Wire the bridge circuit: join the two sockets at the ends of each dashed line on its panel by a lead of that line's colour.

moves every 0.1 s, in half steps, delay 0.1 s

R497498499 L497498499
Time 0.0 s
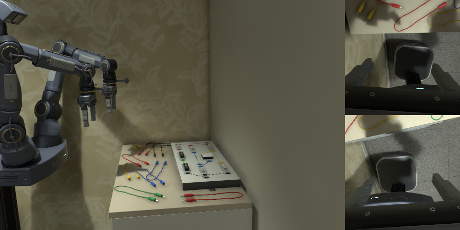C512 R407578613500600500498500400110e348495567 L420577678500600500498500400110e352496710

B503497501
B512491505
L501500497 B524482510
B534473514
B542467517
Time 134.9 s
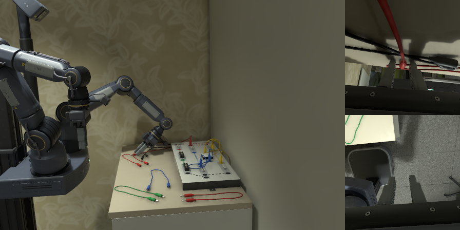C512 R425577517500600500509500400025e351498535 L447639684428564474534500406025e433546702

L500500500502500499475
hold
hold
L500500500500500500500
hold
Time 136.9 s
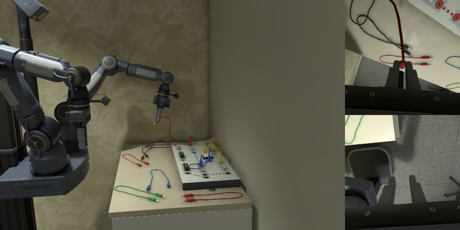C512 R425577517500600500509500400025e351498535 L481593686476596487550501413011e418518694

L609470508517490469500
L614480507520490469500
L615490509520490469500
L615502509522490468500
L615514509522490468500
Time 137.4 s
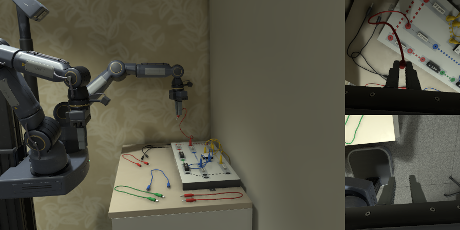C512 R425577517500600500509500400025e351498535 L511587688503600503558501418011e429525684

L612530511522490468500
L604544514525490469500
L594558518525490469500
L582570517525490469500
L564586519524490471500
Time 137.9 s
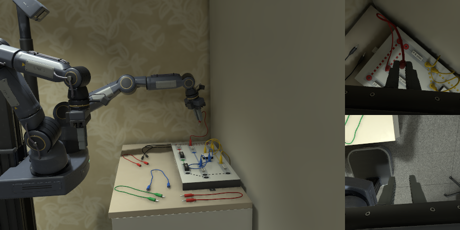C512 R425577517500600500509500400025e351498535 L538598691529592525565500424011e442542674

L547594519525492473500
L524588518520492476500
L509574513515494483500
L500554510511496488500
L497536507507498493500
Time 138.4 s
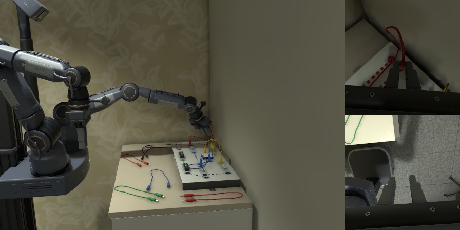C512 R425577517500600500509500400025e351498535 L547619695544579544571500429011e446551668

L496516505
hold
L497500502
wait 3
L497500502
L494504502
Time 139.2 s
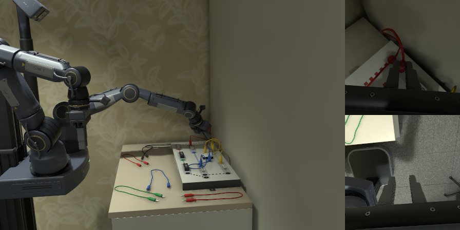C512 R425577517500600500509500400025e351498535 L547622696545577546571500430011e446552667

L494508502
L496510501
L498510501
L498510501
L498510501
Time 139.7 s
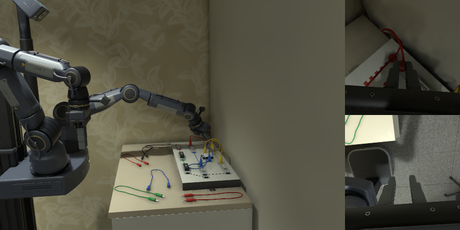C512 R425577517500600500509500400025e351498535 L547625696545577546571500430011e447553667

L496512501
L496512501
L496516501
L493518500499498503500
L493518500498498504500
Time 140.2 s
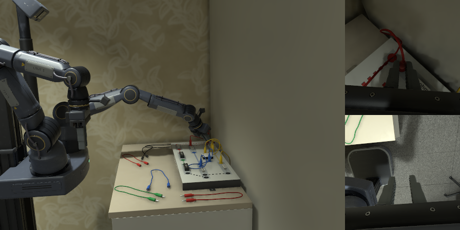C512 R425577517500600500509500400025e351498535 L547627696546576546571500430011e447554666

L493520500
L493524500
L493528500497500507500
L490532500
L490536500
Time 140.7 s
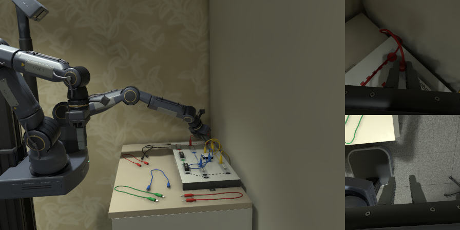C512 R425577517500600500509500400025e351498535 L547628696545576547571500430011e447556666

L488538501496498508500
L487536499
L487538499
L499500503500500500500
hold
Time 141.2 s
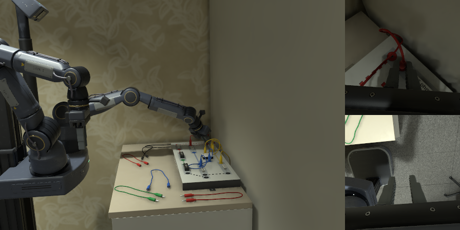C512 R425577516500600500509500400025e351498535 L547629696545576547572500430011e448557666

hold
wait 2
L499498503
L499496503
hold
hold
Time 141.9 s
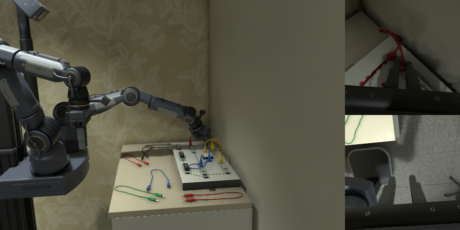C512 R425577517500600500509500400025e351498535 L547629696545576546572500430011e447556666

L499496503500500500514
hold
hold
hold
L493488493497498502500
L484472480491494508500
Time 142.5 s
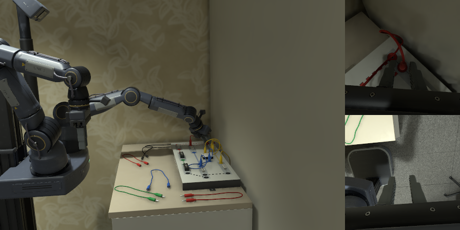C512 R425577517500600500509500400025e351498535 L547629696544577546572501431025e448556666

L470456460483492514500
L454450439476488519500
L444452425476486521500
L441460414476486521500
L439470406473486521500
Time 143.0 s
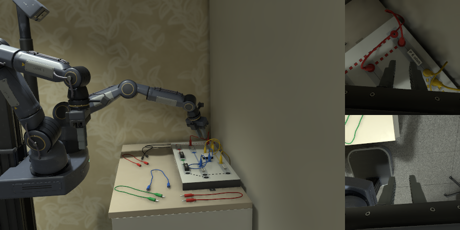C512 R425577517500600500509500400025e351498535 L537618682528589536578500438025e445547665

L437476405473488521500
L437480405474488518500
L437486405475486517500
L439490404475488517500
L438492399472488516500
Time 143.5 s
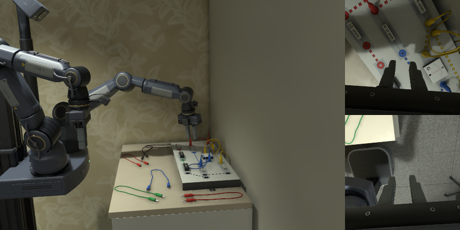C512 R425577517500600500509500400025e351498535 L522612657510598516585500447025e441538661

L437494400474488515500
L438496402474488515500
L441500402473488514500
L441502402473488514500
L440504405473488514500e495490506
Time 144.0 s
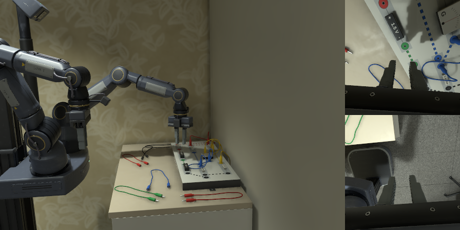C512 R425577517500600500509500400025e351498535 L506612630496600492590500457025e437531659

L439508404472488512500
L441510402471488510500
L441512402471488510500
L443516406471488510500
L444518407471488510500
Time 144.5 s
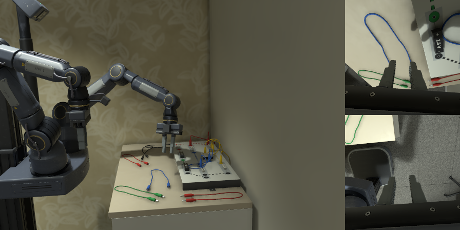C512 R425577517500600500509500400025e351498535 L491614604488594467594500467025e436528660

L445522409470486509500
L444528407467486508500
L449536414465486509500
L454542425466486506500
L461546439467488505500
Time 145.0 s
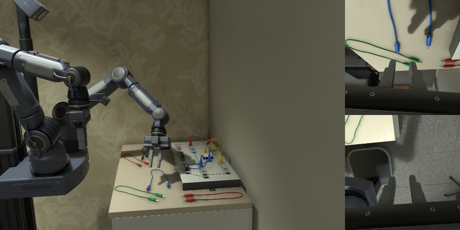C512 R425577517500600500509500400025e351498535 L477622579487579440598500479025e438532661

L475542459472490505500
L486532480478492503500
L493524493487494502500
L497512499493496500500
hold
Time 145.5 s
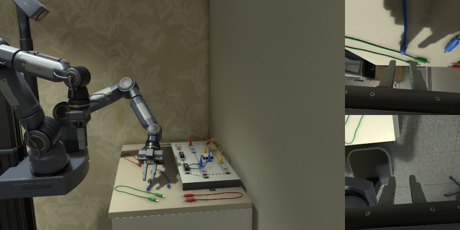C512 R425577517500600500509500400025e351498535 L472631571490565425599500487025e444545668

L498500501
hold
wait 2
L498512504
L498524504
L497530502
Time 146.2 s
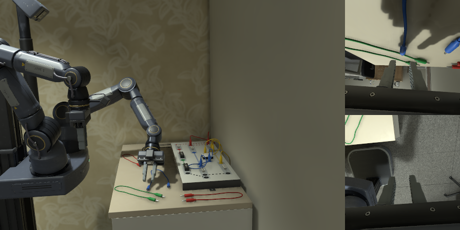C512 R425577517500600500509500400025e351498535 L472633571490565424599500487025e445547669

L498528501
L498522501498502501500
L498514501e505520507
Le502512506
hold
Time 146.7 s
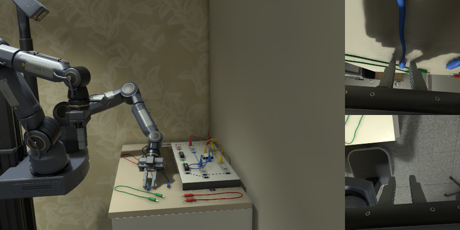C512 R425577517500600500509500400025e351498535 L472639571489564424599501487025e447553669

hold
hold
L498502501502500499475
hold
hold
hold
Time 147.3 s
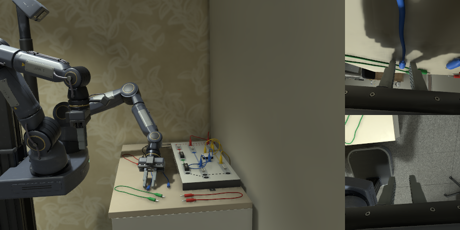C512 R425577517500600500509500400025e351498535 L472639571490564424599500487025e447553669

hold
hold
hold
hold
L500492500502502496500
L501474502508506490500
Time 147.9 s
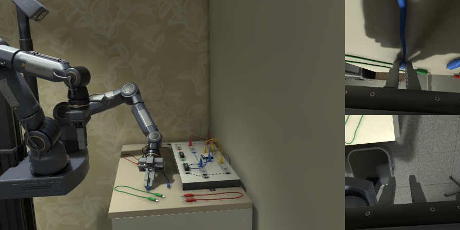C512 R425577517500600500509500400025e351498535 L472639571489564424599500486011e447553669

L500450500514512485500
L501432502520518479500
L502422503523520477500
L503420505525522476500
L502422506524522474500
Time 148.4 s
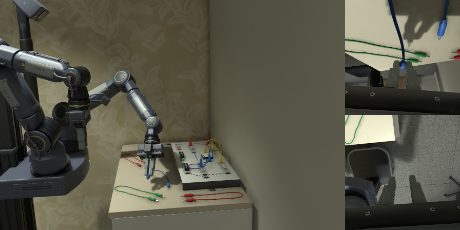C512 R425577517500600500509500400025e351498535 L473624572492577437595487472011e440537661

L503424508524522474500
L501424509522520475500
L501426509523520477500
L502428511523520477500
L502426511524522474500e459460482
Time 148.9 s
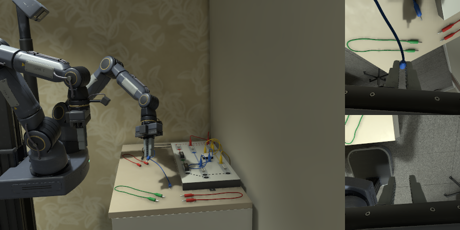C512 R425577517500600500509500400025e351498535 L474604574500590456583475450011e428519652

L499428513524522474500
L499428513523520477500
L498430511523520477500
L500430510522520475500
L498430511522520475500
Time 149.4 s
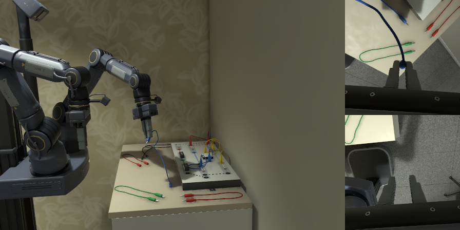C512 R425577517500600500509500400025e351498535 L475586576514596474565472430011e417509648

L498430511524520474500
L496432512525520476500
L495430511524522474500
L495432511522522475500
L494434509522520475500
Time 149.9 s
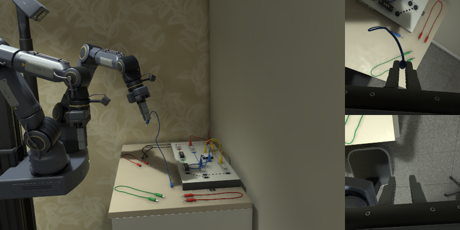C512 R425577516500600500509500400025e351498535 L475567579533594490543476413011e407503645

L496432508525520476500
L495432506525520476500
L493440505521518478500
L493454505515514483500
L495464503513512487500
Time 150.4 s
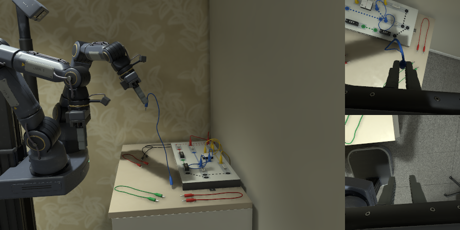C512 R425577516500600500508500400025e351498535 L474551580551586501523488403011e399500643

L496468501511510488500
L496470501509508489500
L494474502508508490500
L497476502508508490500
L497478502507506493500
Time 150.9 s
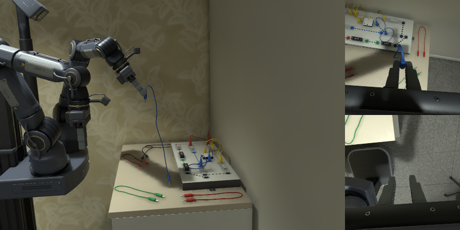C512 R425577517500600500508500400025e351498535 L473543580559580504514495401011e395498643

L496478501507506493500
L496482501507506493500
L497486502504504495500
hold
L498496501
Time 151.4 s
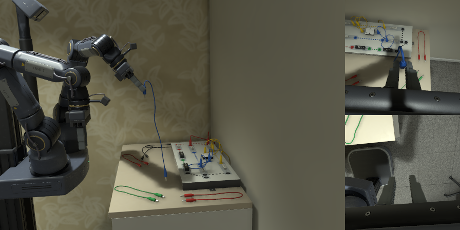C512 R425577517500600500508500400025e351498535 L473539580564577505509500400011e393497642

hold
hold
hold
hold
hold
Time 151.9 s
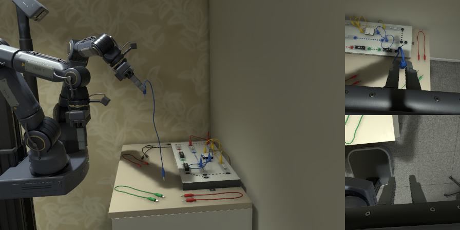C512 R425577517500600500509500400025e351498535 L473539579564577505509500400011e393497642

hold
hold
hold
hold
hold
